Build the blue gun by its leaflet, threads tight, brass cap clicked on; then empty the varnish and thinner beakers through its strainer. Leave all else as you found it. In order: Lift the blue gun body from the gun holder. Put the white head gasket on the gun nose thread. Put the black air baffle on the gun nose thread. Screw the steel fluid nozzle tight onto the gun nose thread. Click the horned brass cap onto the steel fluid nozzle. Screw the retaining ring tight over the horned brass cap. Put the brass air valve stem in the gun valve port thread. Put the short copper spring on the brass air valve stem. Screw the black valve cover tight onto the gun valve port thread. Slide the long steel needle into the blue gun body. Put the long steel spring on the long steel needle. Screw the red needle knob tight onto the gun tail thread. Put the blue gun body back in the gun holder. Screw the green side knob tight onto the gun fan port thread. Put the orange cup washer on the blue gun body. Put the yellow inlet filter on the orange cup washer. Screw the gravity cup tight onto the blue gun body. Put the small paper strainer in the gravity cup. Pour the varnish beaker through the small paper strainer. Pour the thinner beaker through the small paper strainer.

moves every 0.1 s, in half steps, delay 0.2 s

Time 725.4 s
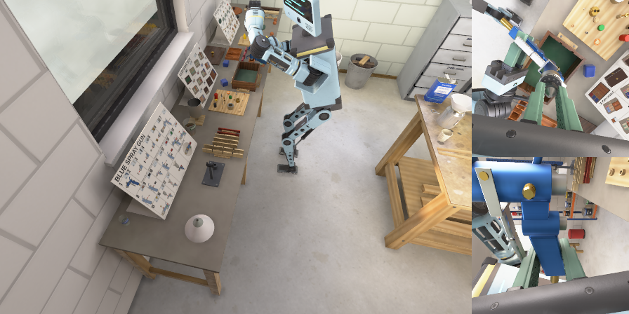C553 R549757660490507401477597509029e613784755 L531727672499600501401500483017e536694598

hold
L500500500500492500500
L500500500500456500500e505484497
L500498500500418500500
L500498500500400500500
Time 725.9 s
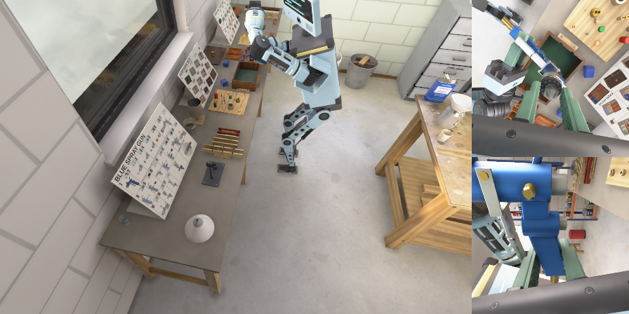C553 R549756661490506401477597509029e613784755 L531727672499600501408500462029e537693598

L500500500502396499500e504486500
L500500500502396499500
L500498500502396499500e508480494
L500498500502396499500
L500498500500396500500e510480497
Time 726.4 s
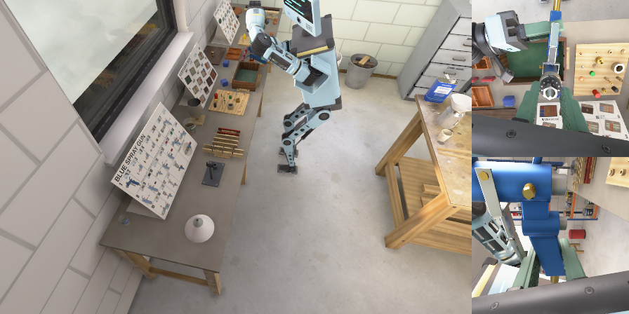C553 R549756661490507401477597509029e613784755 L531727672500600501470501405029e538689597

L502500499499396498500
L501500502502396499500e512478496
L500500500502396499500
L500498500502396499500e512478501
L500500500502396499500
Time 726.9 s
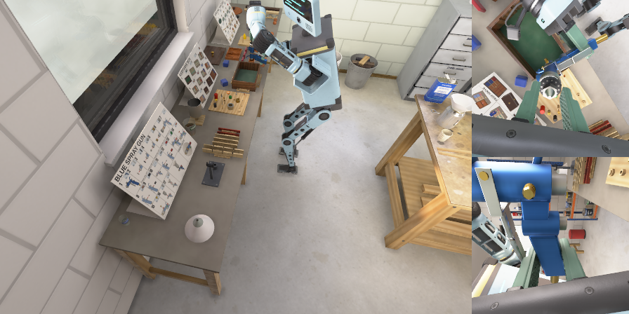C553 R549756661490507401477597509029e613784755 L531727672500600501570501429029e541684596

L500500500502396499500e514476497
L500500500501396497500
L501498502501396497500e519474501
L500500500500396500500
L500498500500396500500
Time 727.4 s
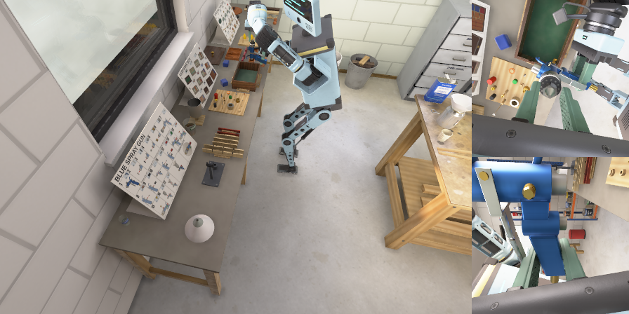C553 R549756661490507401477597509029e613784755 L531727673500600501600500509029e545678596

L502498499502398499500e519476501
L500498500502398499500
L500498500502398499500
L500502500501400497500
L500500500501402497500e505496502
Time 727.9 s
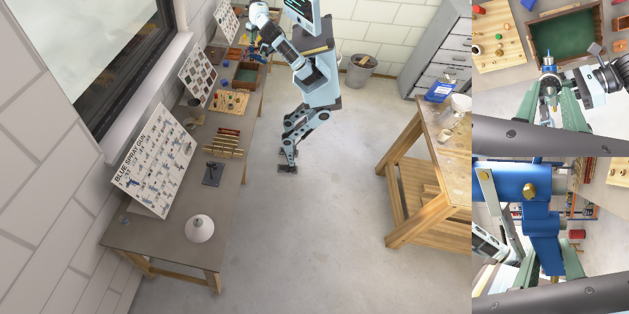C553 R549756661490507401477597509029e613784755 L531727672499600501548500588029e550672597

L500500500502402499500e500500500
L502500499502400499500e496502497
L502498499502400499500
L500500500502400499500e498502501
L500500500499402498500
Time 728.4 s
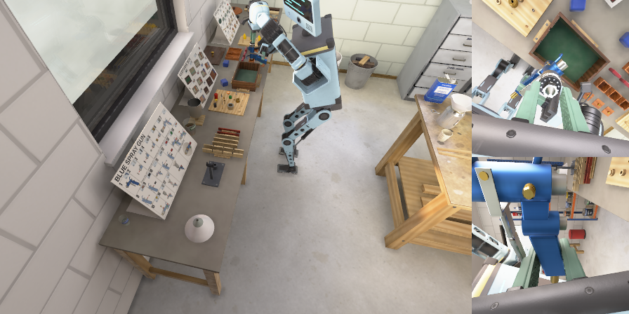C553 R549756661490507401477597509029e613784755 L531727672499600501450499586029e551671597

L500500500501400497500
L501498502502398499500
L502500499502396499500e527474509
L500500500502396499500
L501498502502424499500e531476511
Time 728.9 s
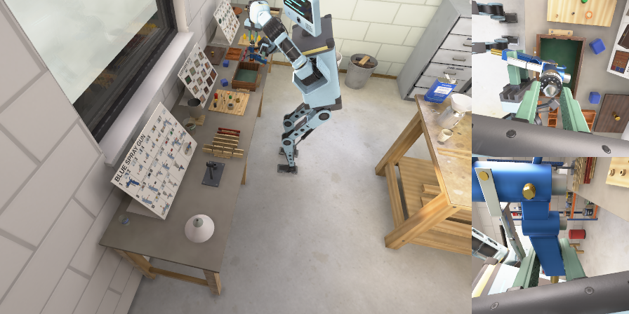C553 R549756661490507401477597509029e613784755 L531727672500600500402500518029e554667598

L500498500500466500500
L500498500
hold
L500500500500502500471
hold
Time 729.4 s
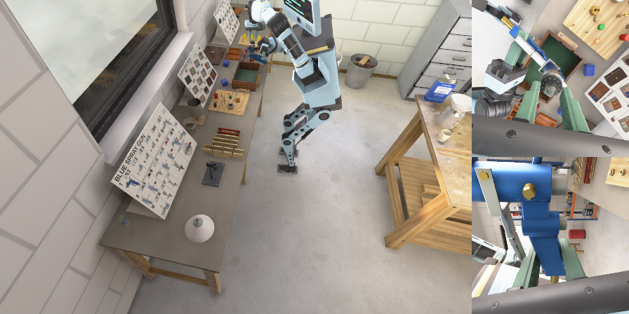C553 R549756661490507401477597509029e613784755 L531727672500600501401500483029e558664600

L500500500500500500500
hold
hold
L502502499500528500500e477518490
L502502499498570501500e450540481
L499502498498596501500
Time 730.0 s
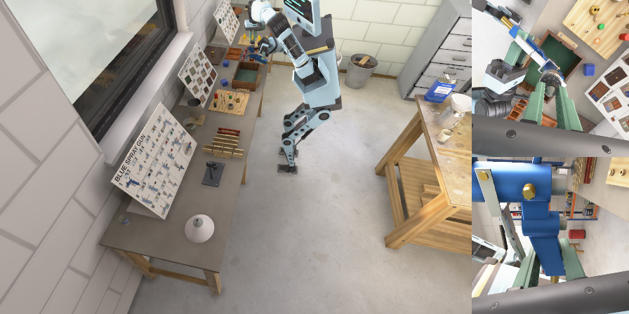C553 R549756661490507401477597509028e613784755 L531727672499600500401500486017e557666599

L499502498500602500500
L501504497498604501500
L502502499498604501500e480524497
L500502500498604501500
L500502500498604501500e482524500
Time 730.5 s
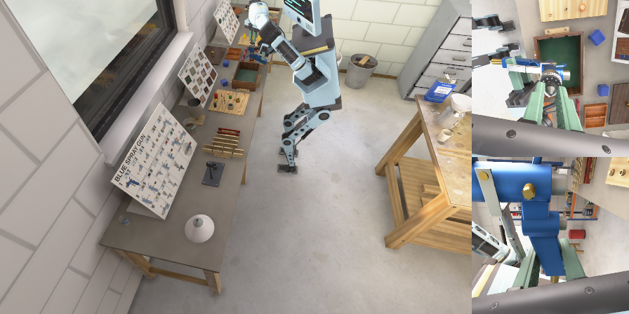C553 R549757661490507401477597509028e613784755 L531727672499600501427499569017e547675596

L499502498498604501500
L499502498498606501500e484522499
L499502498498604501500e489516501
L502502499498604501500e492512502
L502504499498604501500
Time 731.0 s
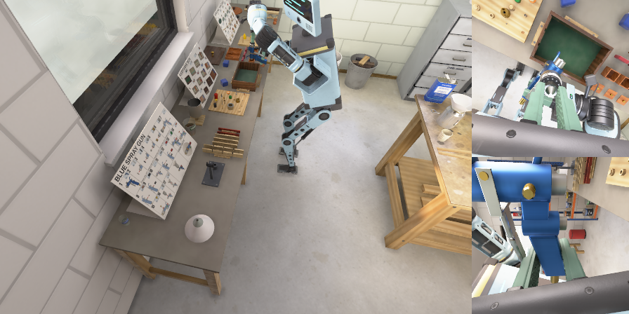C553 R549756661490506401477597508028e613784755 L531727672499600501517499599017e543680596

L500502500498604501500e490518503
L500504500498604501500
L501502502498604501500
L502502499498604501500e490518503
L502504499498602501500
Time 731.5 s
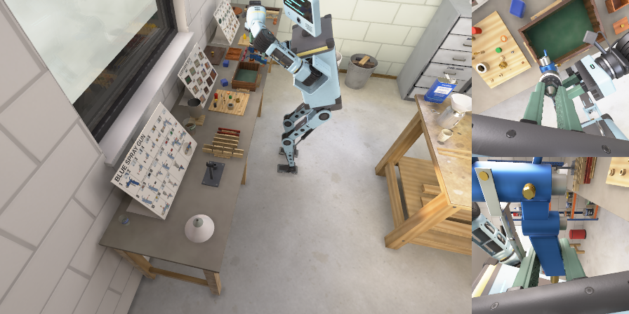C553 R549756661490506401477597508029e613784755 L531727672499600501591500541017e540686596

L502504499498604501500
L501504502498604501500e492520506
L501504502498604501500
L503504501500604500500e494514505
L502504499500604500500e498502501
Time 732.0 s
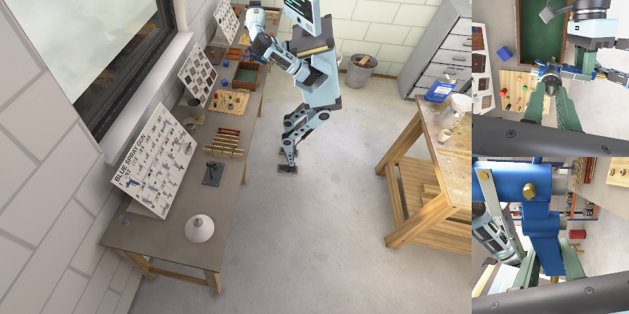C553 R549756661490506401477597508029e614784755 L531727672499600501579501439017e538691597

L502502499498604501500e502496499
L504502500498604501500
L503504501498604501500e498506501
L502506499497604499500e499504503
L502504499497604499500e504494498
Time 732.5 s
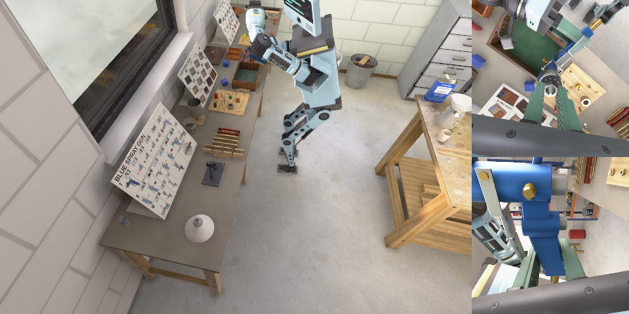C553 R549757660490506401477597509029e614784755 L531727672499600501504501400017e537692597

L502504499499604498500e502494499
L504502498500604500500
L502502499498604501500
L502506499497604499500e496516505
L502504499499578498500
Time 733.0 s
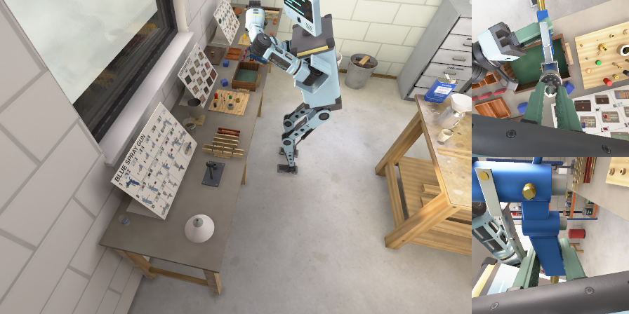C553 R549757660490507401477597509029e613784755 L531727672499600501419500441017e537693598

L502502499500536500500
hold
hold
L502504499499500498512
hold
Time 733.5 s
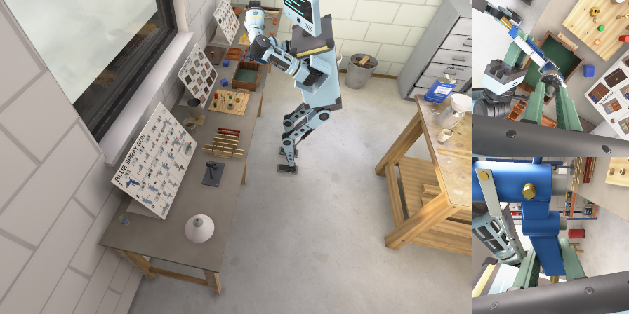C553 R549757660490507401477597509029e613784755 L531727672500600501402500482017e536694598

L502502499498498501500
hold
hold
L500500500502472499500
L500500500502430499500
